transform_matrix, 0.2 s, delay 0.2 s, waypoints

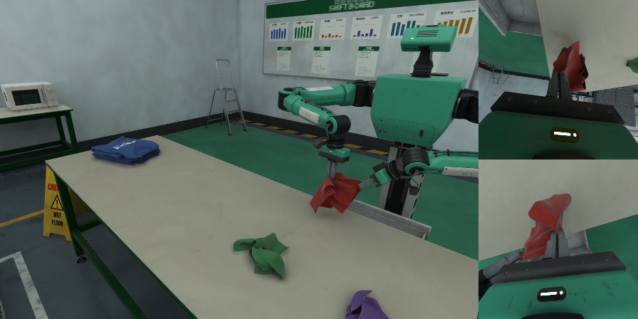R 572 -129 989, -1 1 -100, -16 -99 -1, 3. L 547 -8 976, -6 -72 -69, 100 -8 -1, 3. Base. Camera 1563 296 1459, -67 -64 -37, -69 72 0
right matrix: 0.986 -0.164 -0.006 0.572 -0.164 -0.986 0.007 -0.129 -0.007 -0.006 -1.000 0.989; gripper: 0.003
left matrix: 0.048 0.997 -0.064 0.547 0.693 -0.080 -0.717 -0.008 -0.719 -0.010 -0.695 0.976; gripper: 0.003
base: 0.000 0.000 0.000

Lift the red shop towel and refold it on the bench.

right matrix: 0.998 -0.060 0.001 0.594 -0.060 -0.998 -0.001 -0.122 0.001 0.001 -1.000 0.949; gripper: 0.000
left matrix: 0.008 1.000 -0.024 0.550 0.728 -0.022 -0.685 0.003 -0.685 -0.012 -0.728 0.951; gripper: 0.000
